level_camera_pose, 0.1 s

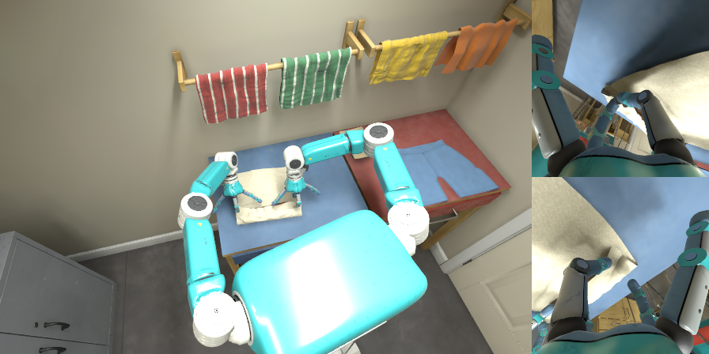R 75 1012 562, 7 96 -26, 20 -27 -94, 36, tips 0 -25 123, 96 0 109, 0 24 123, -92 0 112. L -164 1036 539, 13 83 -54, -18 56 81, 0, tips 0 3 120, 95 0 109, 0 -10 119, -97 0 107. Base. Camera 1868, -4 83 56, 100 5 0
R519753391507596474520473406036t500500500i500500500m500500500r500500500 L459759385513583446482556581000t500500500i500500500m500500500r500500500 B500500500

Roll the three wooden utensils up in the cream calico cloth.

R517753390507596474522473406036t500499499m500501500r496500496 L457759383514583446481556581000t500491494i502500498m500508496r501500501 B500502484
